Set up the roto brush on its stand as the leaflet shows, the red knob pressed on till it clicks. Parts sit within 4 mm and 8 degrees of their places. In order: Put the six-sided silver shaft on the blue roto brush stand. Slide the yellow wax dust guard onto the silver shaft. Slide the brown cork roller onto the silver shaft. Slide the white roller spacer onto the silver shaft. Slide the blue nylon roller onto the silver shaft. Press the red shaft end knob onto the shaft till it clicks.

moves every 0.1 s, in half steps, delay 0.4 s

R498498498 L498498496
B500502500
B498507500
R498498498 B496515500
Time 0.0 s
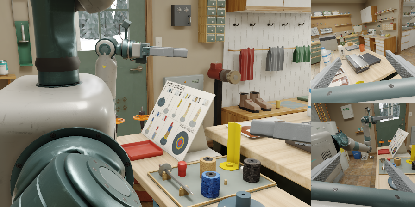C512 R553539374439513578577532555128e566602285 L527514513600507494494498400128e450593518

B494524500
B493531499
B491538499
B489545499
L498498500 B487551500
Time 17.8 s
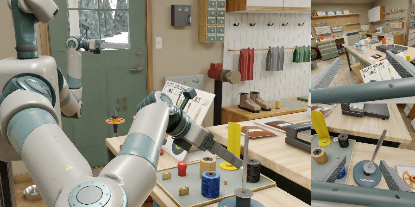C512 R550580451572561534542500409095e478563348 L467514638599507493493498400128e390593644

R503474626493500513500e597464652
R523488625495500512500e576454637
R543494619495500512500e561458622
R556498616495500512500
R560502614495500512500
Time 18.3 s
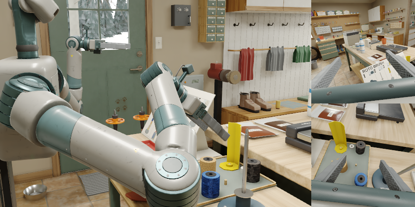C512 R547572479566569531542500409095e508564380 L467514639599507493493498400128e390592644

R562504614497500510500
R562512610497500510500
R559530592497500508500
R553550570497500508500
R539560541
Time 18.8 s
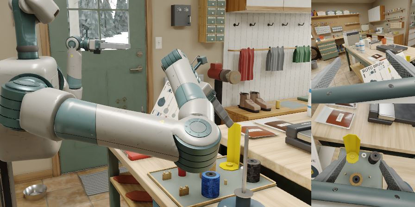C512 R557571506558577526542499409095e522556409 L467514639599507493493498400128e390593644

R525554520
R512534505502500500500
hold
hold
hold
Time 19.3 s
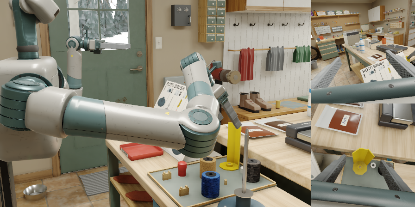C512 R569580523553581524542499409095e525556429 L467514639599507493493498400128e390592644

hold
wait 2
R500498496
hold
hold
R498498496
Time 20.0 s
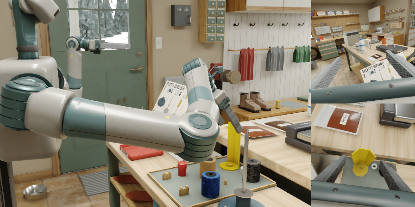C512 R570583524553581524542500409095e525559429 L467514639599507493493498400128e390592644

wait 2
R504508500
R512520505
R519532509
R523536510
R521534509
R519530509
R510518505
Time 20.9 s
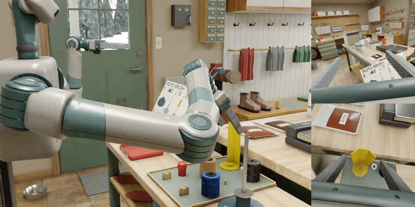C512 R571584524553581524542500409095e524560429 L467514639599507493493498400128e390592644

R504508502
hold
hold
hold
R500498498500500500460
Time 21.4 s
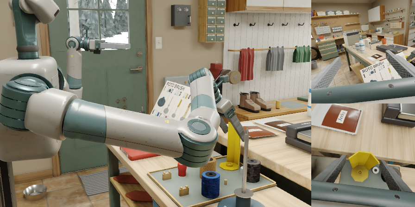C512 R575592526553581524542500409095e524563431 L467514639599507493493498400128e390592644

R500498498500500500460
R500498498500500500460
R498498498500500500460
R498498498500500500490
R498498496500500500490
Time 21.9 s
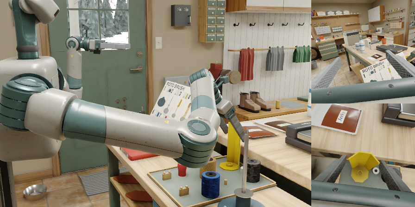C512 R576592526553581524542500409078e524563431 L467514639599507493493498400128e390592644

R498488496502500500490
R498472496
R498446496500500500500
R497418492
R496398478
R495388456
R491386436
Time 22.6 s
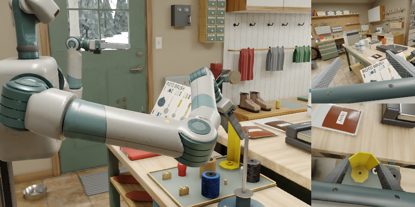C512 R576590526553581524542500409070e524563430 L467514639599507493493498400128e390592644

R491386424
R490386420
R490386418
R490386418e491412436
R490386418e487408435
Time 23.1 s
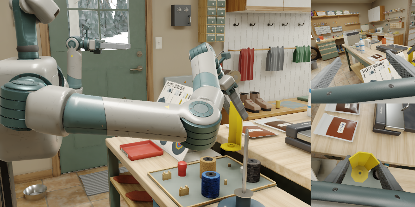C512 R575568519553581524542500409070e526551428 L467514639599507493493498400128e390592644

R490390414e479396423
R488396409e475414428
R489404401e471430424
R486414391e464440416
R486430381e459456409
